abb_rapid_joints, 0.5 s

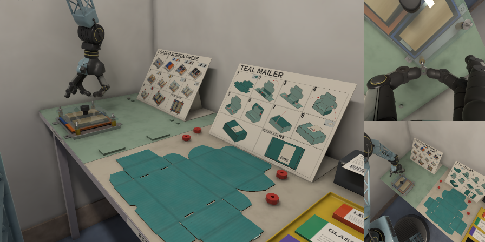R joints 32 57 1 97 12 27 -109, 655 -327 89, 4 10 -99, 41 91 11, 11, tips 0 -19 157, 30 100 174, 0 14 160, -30 100 174. Torso joints 687. Base. Camera -603 -370 435, 89 -28 -37, -29 -96 1
MoveAbsJ [31.9,57.3,0.8,97.0,12.4,27.1,-108.5], vmax, fine, tool0;
g_MoveTo 10.6;
Set_thumb [0.0,-19.4,157.4];
Set_index [30.3,100.4,174.0];
Set_middle [0.0,14.4,159.8];
Set_ring [-30.3,100.5,173.9];
Set_torso [686.8];
Set_base [0.0,0.0,0.0];

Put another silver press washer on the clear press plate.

MoveAbsJ [32.2,59.2,1.2,96.4,12.3,25.8,-108.6], vmax, fine, tool0;
g_MoveTo 0.0;
Set_thumb [0.0,-16.7,156.2];
Set_index [30.3,100.8,173.4];
Set_middle [0.0,10.5,157.7];
Set_ring [-30.3,100.9,173.4];
Set_base [0.1,0.0,0.0];
